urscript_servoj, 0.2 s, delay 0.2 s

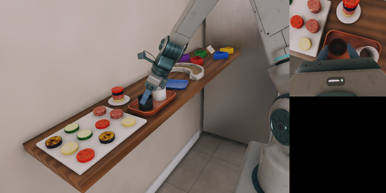R joints 51 31 27 115 26 18 110, 563 -191 53, 48 14 -87, 29 -96 0, 61. Torso joints 533. Camera 115 419 414, 54 -73 -43, -83 -56 -10
servoj([0.8951, 0.5327, 0.4754, 2.0000, 0.4563, 0.3157, 1.9166])
rq_move(113)
set_torso([0.533])

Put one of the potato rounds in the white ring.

servoj([0.8890, 0.4987, 0.4697, 1.9958, 0.4508, 0.3485, 1.9399])
rq_move(91)
